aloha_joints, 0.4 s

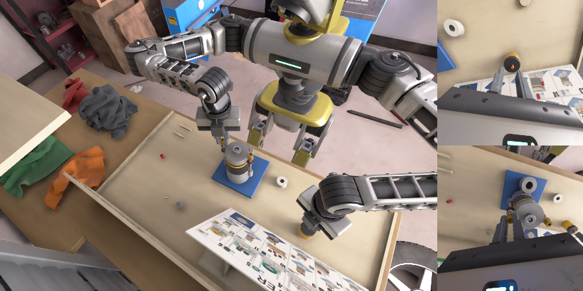R joints 97 32 -81 117 101 -98 58, 348 -78 1052, 0 0 -100, -48 88 0, 12. L joints 86 58 -88 114 -92 89 -147, 403 234 957, 0 0 -100, 40 92 0, 25. Torso joints 426. Base. Camera 628 167 1586, -40 -38 -83, -55 83 -11
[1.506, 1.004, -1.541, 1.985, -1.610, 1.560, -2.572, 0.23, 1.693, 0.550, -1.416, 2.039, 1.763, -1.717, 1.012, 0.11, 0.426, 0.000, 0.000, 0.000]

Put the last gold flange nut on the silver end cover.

[1.507, 1.004, -1.541, 1.985, -1.610, 1.560, -2.572, 0.23, 1.676, 0.553, -1.428, 2.049, 1.741, -1.703, 1.014, 0.00, 0.426, 0.000, 0.000, 0.000]
